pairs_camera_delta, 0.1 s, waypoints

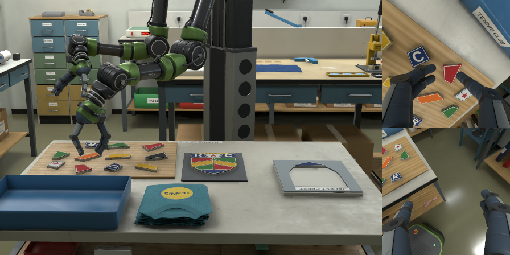R -488 -139 2099, -30 89 -35, -87 -11 48, 126, tips 0 -75 146, 12 74 147, -12 74 147. L -311 68 1610, -5 98 21, -85 7 -52, 39, tips 0 28 146, 12 -28 146, -12 -28 146. Base. Camera 1435, 0 -96 -27

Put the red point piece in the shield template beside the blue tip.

R: position x=+1 y=+0 z=+0 rotation rx=+0.1 ry=+0.6 rz=+0.2 | L: position x=-28 y=+27 z=+16 rotation rx=+3.7 ry=+3.2 rz=-2.6 grip=+1 thumb thumb_x=+0 thumb_y=+0 thumb_z=+0 index index_x=+0 index_y=+0 index_z=+0 middle middle_x=+0 middle_y=+0 middle_z=+0 | base forward=+0 left=+0 turn_left=-0.1
